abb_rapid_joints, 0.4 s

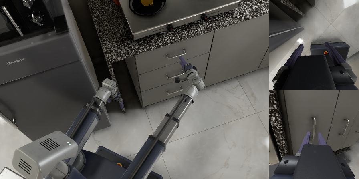R joints 7 118 118 61 -55 17, 839 -99 138, 66 64 -39, -28 -28 -92, 28. L joints 0 12 18 0 -90 0, 480 170 -6, 0 0 -100, 0 -100 0, 80. Torso joints 334. Camera -94 -434 1635, 38 29 -88, 46 -88 -9
T_ROB_R: MoveAbsJ [7.3,118.4,118.4,61.3,-55.0,17.2], vmax, fine, tool0;
T_ROB_R: g_MoveTo 27.6;
T_ROB_L: MoveAbsJ [-0.1,11.8,18.1,0.0,-90.0,0.1], vmax, fine, tool0;
T_ROB_L: g_MoveTo 80.0;
Set_torso [334.1];

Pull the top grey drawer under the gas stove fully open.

T_ROB_R: MoveAbsJ [5.8,124.3,124.3,58.5,-54.3,19.4], vmax, fine, tool0;
